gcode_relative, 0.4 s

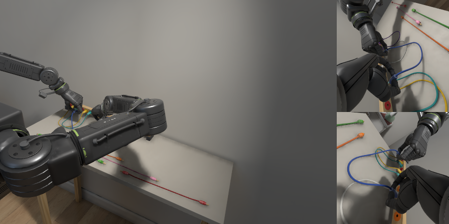R 570 -7 53, 30 7 -95, 14 98 12, 1, tips 14 28 90, 15 47 92, 5 38 53, -8 36 47, -19 35 43. L 552 113 68, 22 5 -97, -18 98 1, 2, tips 15 -28 90, 18 -47 92, 5 -38 53, -8 -36 47, -19 -35 43. Base. Camera -144 -527 647, 84 23 -50, 35 -92 16

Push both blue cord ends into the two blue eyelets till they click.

T1 G91 G1 X14.8 Y1.8 Z-12.2 A0.8 B0.3 C5.6 S0.0
T2 G91 G1 X15.3 Y-2.6 Z-11.1 A-0.4 B0.3 C-5.1 S0.0
